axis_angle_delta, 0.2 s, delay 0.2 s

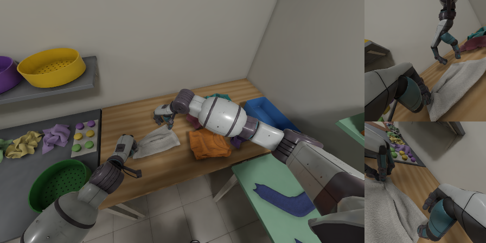R 658 30 53, 0 0 -100, 66 75 0, 47, tips 21 24 153, 30 91 155, 6 92 154. L 541 197 44, 44 -1 -90, -90 5 -44, 0, tips 22 -45 152, 30 -56 153, 5 -58 153. Base. Head -7 51. Camera 156 -9 694, 62 -8 -78, -12 -99 0

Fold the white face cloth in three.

right position: -0.3 -0.3 -2.2; gripper: 4.7; thumb: 0.0 0.0 0.0; index: 0.0 0.0 0.0; middle: 0.0 0.0 0.0
left position: 0.0 0.0 0.0; thumb: 0.4 -3.0 -1.3; index: -0.2 1.8 -1.0; middle: 0.2 0.9 -0.5
base: 0.0 0.0 0.0
